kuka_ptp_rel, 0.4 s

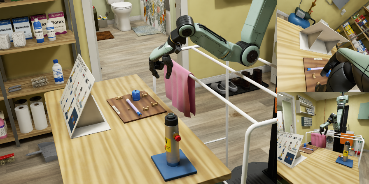R joints -2 14 112 -31 -102 26, 588 -80 246, -14 -13 -98, 76 -65 -2, 14, tips 19 33 148, 20 79 150, 8 53 90, -13 49 80. Torso joints 775. Camera 1108 1253 830, -26 -87 -42, -94 32 -8

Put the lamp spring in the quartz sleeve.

PTP_REL {A1 12.08, A2 -0.06, A3 -6.33, A4 2.56, A5 8.78, A6 -6.22}
GRIP(14.1)
